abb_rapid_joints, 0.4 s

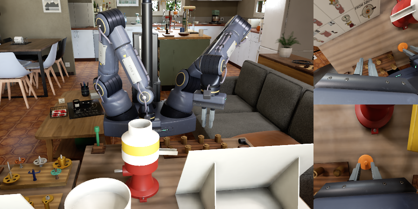R joints -39 39 -7 126 -45 25 75, 339 -35 56, 16 1 -99, 1 -100 0, 30. L joints 21 27 44 100 -40 72 7, 442 179 202, 0 0 -100, -50 -86 0, 14. Torso joints 468. Base. Camera 1280 -121 614, -93 12 -36, 13 99 0
T_ROB_R: MoveAbsJ [-39.2,39.2,-6.5,126.4,-45.2,24.7,74.6], vmax, fine, tool0;
T_ROB_R: g_MoveTo 29.7;
T_ROB_L: MoveAbsJ [21.4,27.2,43.9,100.4,-39.6,72.4,7.1], vmax, fine, tool0;
T_ROB_L: g_MoveTo 13.9;
Set_torso [467.8];
Set_base [0.0,0.0,0.0];

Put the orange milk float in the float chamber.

T_ROB_R: MoveAbsJ [-40.5,42.6,-9.1,126.4,-47.3,21.0,76.9], vmax, fine, tool0;
Set_base [0.2,0.1,0.0];
